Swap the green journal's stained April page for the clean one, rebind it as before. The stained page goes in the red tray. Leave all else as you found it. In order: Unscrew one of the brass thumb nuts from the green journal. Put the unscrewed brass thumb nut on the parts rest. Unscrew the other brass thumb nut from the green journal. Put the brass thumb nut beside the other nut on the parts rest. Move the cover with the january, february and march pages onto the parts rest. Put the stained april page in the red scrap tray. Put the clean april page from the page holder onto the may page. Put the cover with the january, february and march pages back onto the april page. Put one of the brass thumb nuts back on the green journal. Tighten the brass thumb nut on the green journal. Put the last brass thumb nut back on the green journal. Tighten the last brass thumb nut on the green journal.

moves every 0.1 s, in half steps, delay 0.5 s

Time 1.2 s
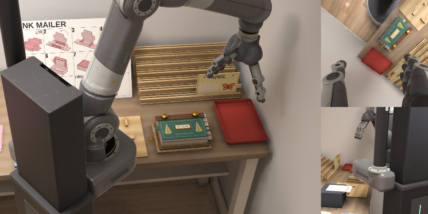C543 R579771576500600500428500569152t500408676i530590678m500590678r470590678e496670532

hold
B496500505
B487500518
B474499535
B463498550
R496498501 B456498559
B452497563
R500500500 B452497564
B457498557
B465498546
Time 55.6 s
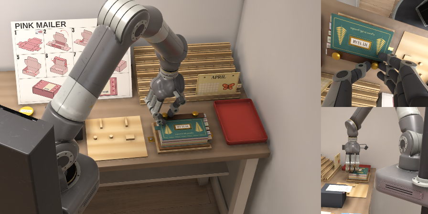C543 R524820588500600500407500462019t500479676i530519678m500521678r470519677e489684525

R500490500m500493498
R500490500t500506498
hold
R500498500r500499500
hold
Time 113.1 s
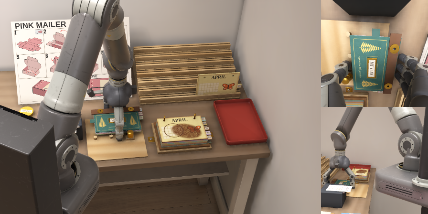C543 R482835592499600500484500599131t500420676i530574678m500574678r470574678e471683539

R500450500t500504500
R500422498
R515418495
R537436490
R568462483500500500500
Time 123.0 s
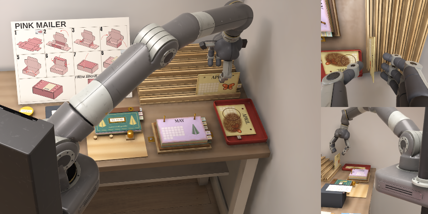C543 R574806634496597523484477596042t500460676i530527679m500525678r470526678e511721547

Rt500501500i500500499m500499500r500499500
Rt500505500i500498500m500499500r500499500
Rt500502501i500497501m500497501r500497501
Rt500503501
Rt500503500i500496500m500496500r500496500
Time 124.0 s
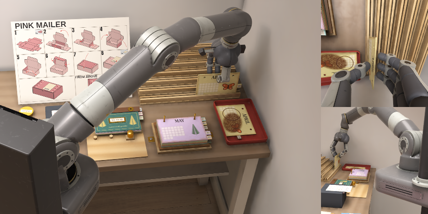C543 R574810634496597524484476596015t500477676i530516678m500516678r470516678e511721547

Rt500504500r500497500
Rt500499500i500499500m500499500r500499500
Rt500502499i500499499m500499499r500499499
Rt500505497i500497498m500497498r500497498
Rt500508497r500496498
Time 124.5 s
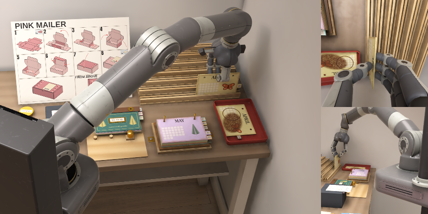C543 R574810634496597524484476596003t500483676i530509678m500509678r470509678e511721547

R500494500498500500500r500497499
R500482502492500498500i500497499
R498468501484500496500t500506498m500497499
R496454501477500495500
R491448496472500496500r500496499
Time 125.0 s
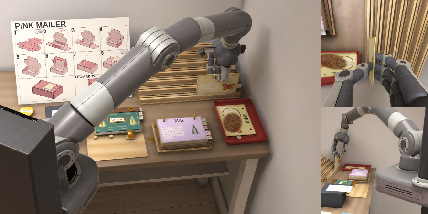C543 R574810634496597524484476596000t500484675i530507678m500507678r470507677e512721547

R474456480466500494500
R456466461461500493500
R437470442453500491500
R426480428445500491500
R420494418439500490500
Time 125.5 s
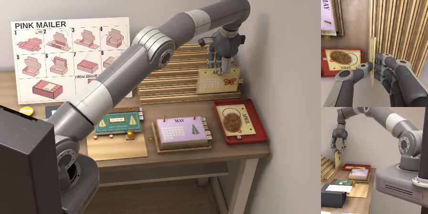C543 R573801634499600508483492598000t500485675i530507678m500507678r470507678e508728555

R421510414437502490500
R426528411436502491500
R433542415438500492500
R440552421443500491500
R450556433450500493500
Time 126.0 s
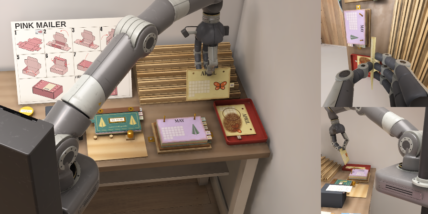C543 R557794617507593464484537592000t500484675i530507678m500507678r470507678e493720563

R469560458468502495500
R484560482484502498500
R495550497
R497540505
R498530510
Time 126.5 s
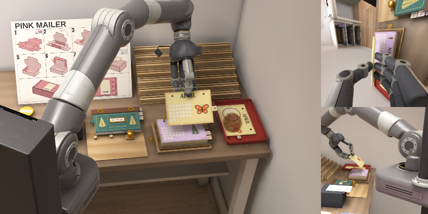C543 R539805594514562423490579561000t500484675i530507678m500507678r470506678e478724573

R498526510
R498518508
R499512504
hold
hold
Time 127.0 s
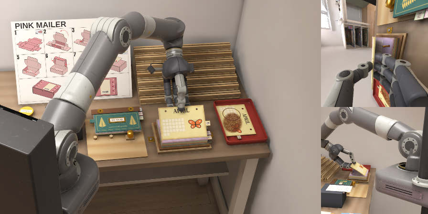C543 R537817593513556418491583555000t500484675i530507678m500507678r470507678e478734577

R500500500
R500506500
R500512500
R500512498
R500508498
hold
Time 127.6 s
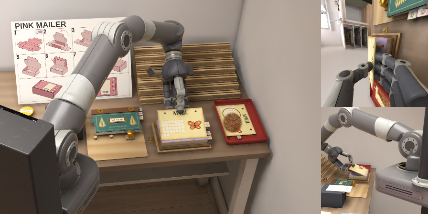C543 R537820595513556418491583555000t500484675i530507678m500507678r470507678e479737578

R502502500
R501502502
R501502504
R497502503
R496504501
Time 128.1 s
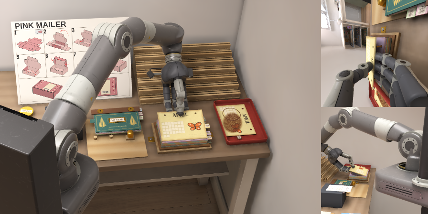C543 R537823594513556418491583555000t500484675i530507678m500507678r470507678e479738578

R498506500
R500506500
R502508500
R500508500
R500506500
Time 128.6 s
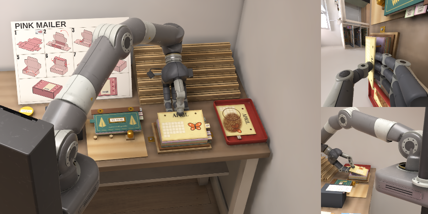C543 R537823595513556418491583555000t500484675i530507678m500507678r470507678e479739578

hold
hold
Rt500497499i500501500m500500501r500499500
R500504500500500500500i500501500m500501500r500501500
Rt500497499i500499500m500500499r500501500
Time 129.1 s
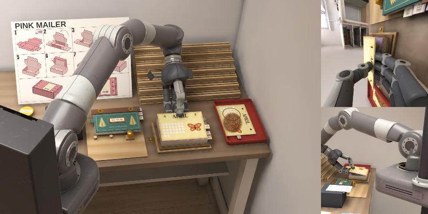C543 R537825595513556418491583555000t500484675i530507678m500507678r470507678e479740578

Rt500497499m500501500r500501500
Rt500496499
Ri500501500
Rt500495500
hold
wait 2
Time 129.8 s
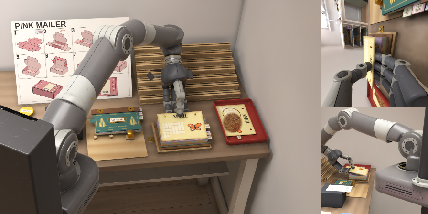C543 R537825595514556418491583555003t500480674i530506678m500506677r470506678e479741578

hold
R500502502
R499502506
R498504510
R498504510
R498504508t500492501
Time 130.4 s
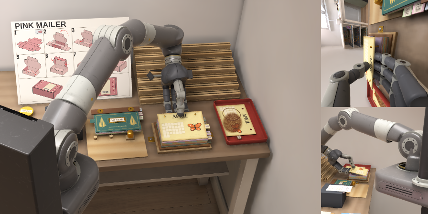C543 R537825595514556418491583555008t500475674i530506677m500506677r470506678e479741578

R500506508
R500508508t500492501
R500508508t500493501
R498500508t500493501
R498494508t500493500
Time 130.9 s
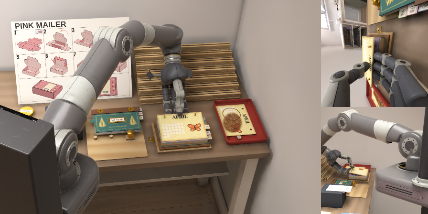C543 R536826597513556418491583555010t500474674i530507678m500507678r470507678e479744579

R498484508t500495500
R499480504
R500486502
R500496500
hold
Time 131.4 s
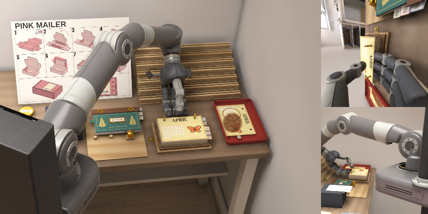C543 R536827600514556418491583555021t500463676i530507678m500507678r470507678e479747580

hold
R500486502508500502500t500511500i500519500m500519500r500519500
R499470506516500502500t500502500i500529500m500527500r500527500
R494450507528500504500t500492500i500534500m500532500r500532500
R490440508536500506500t500480500i500524501m500532500r500532500e487378460
R472444504539500507500t500474500i500529500m500525501r500525501e465372455
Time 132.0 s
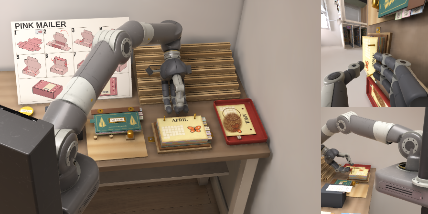C543 R536824600513556418491583555024t500460676i530507678m500507678r470507678e479746580

R448464496539500507500t500472500i500530500m500530500r500530500e450374449
R431480488539500507500t500475500i500529499m500525499r500525499e446382440
R416494483539500507500m500519499r500519499
R403502478537500507500t500489499
R397504474537500507500t500495500i500503500
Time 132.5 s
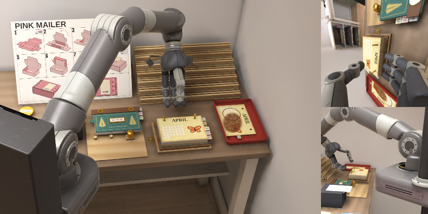C543 R534813602511574433488568573068t500453676i530542678m500544679r470544679e475719571

R395506474539500507500t500497500
R395508474539500507500t500499500
R401510475537500509500
R417520479533500508500
R438532484523500505500
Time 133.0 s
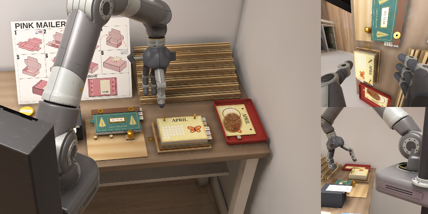C543 R511811599506593465485536592125t500425676i530574678m500574678r470574678e462689551

R467544490511500505500
R490546498503500503500
R500530500
R500514498
hold
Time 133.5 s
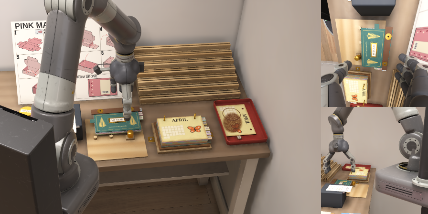C543 R485815593501600498484502599127t500424676i530575678m500574678r470574678e455675531

hold
hold
hold
R502510500
R502522500
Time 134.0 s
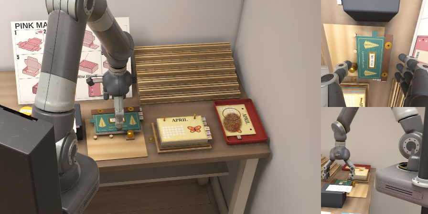C543 R482823592500600501484499599127t500424676i530575678m500574678r470574678e457677534

R500538500
R500546500
R500540500
R500524500
R500512500
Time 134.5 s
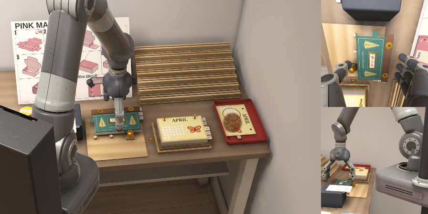C543 R482825593500600501484499599127t500424676i530575678m500574678r470574678e457678536

hold
R500502500
hold
hold
Rt500509500i500492500m500492500r500493500
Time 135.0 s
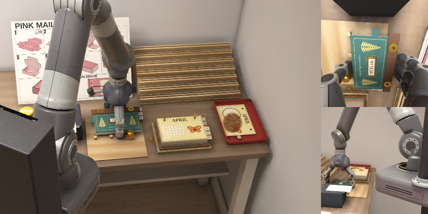C543 R482834593500600501484499599127t500424676i530575678m500574678r470574678e460682542

Rt500512500i500488500m500489500r500489500
Rt500511500i500488500m500489500r500489500
Rt500497500i500501500m500502500r500502500
Rt500500501i500501500m500501500r500502500
Rt500507502i500499501m500498501r500499501
Rt500516501i500492500m500492500r500492500
Ri500491500m500491500r500491500
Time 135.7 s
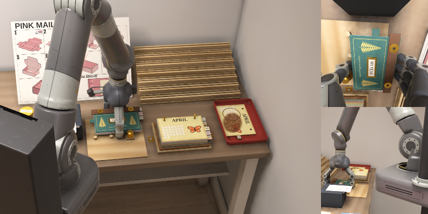C543 R482834593500600501484499599113t500430676i530566678m500566678r470567678e460682542

Rt500514500i500491500r500492500
Rt500515500m500492500
R500496500
R500488500
R500474500
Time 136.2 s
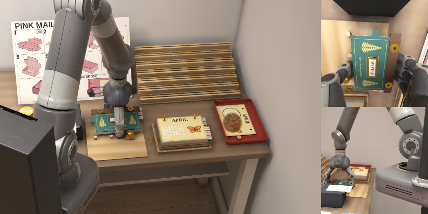C543 R482834593500600501484499599110t500432677i530565678m500565678r470566679e460682543

R500458498
R502446499
R504442499
R517450498
R539464493500500500500
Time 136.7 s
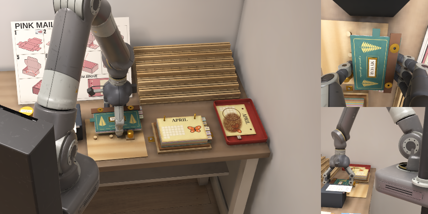C543 R482832593500600501484499599110t500432676i530565678m500565678r470565678e459681541

R562478488
R580490484
R588498481
R593500480
R593500480
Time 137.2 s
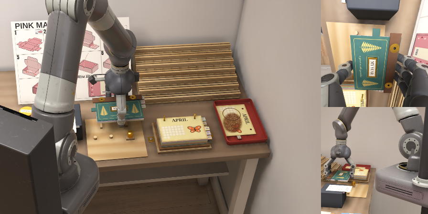C543 R487818592500600502484498599110t500432676i530565678m500565678r470565678e458676531

R593500480
R591500478e537514510
R591498480
R584498482
R573500484
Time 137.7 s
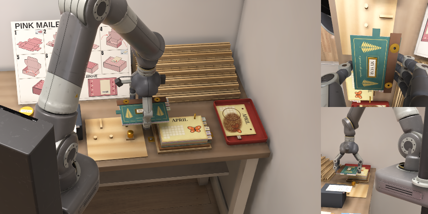C543 R511817587499600502484498599110t500432676i530565678m500565678r470565678e467678531

R554500488
R535504492
R517508496
R506508499
R500504500
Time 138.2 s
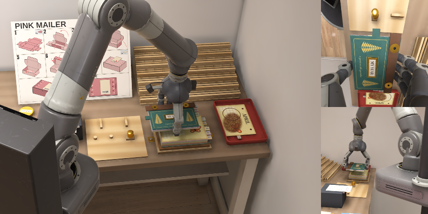C543 R535817581499600502484498599110t500432676i530565678m500565678r470565678e478682533

hold
hold
hold
hold
R500504500
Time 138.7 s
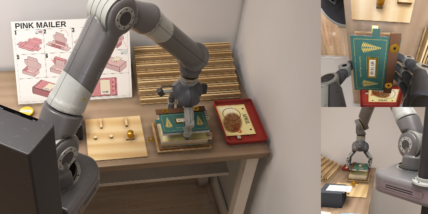C543 R540819580499600501484498599110t500432676i530565678m500565678r470565678e482684534

R500508498
R500510498
R500508498
R500508498
R500508500
R500506502
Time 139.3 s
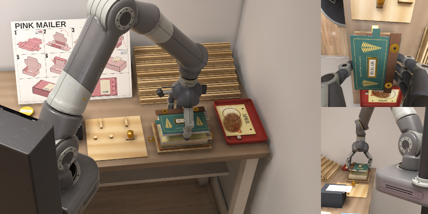C543 R540820580500600502484498599110t500432676i530565678m500565678r470565678e482685534

R501504502
R500502500
R496500499
R497498497
R499498496
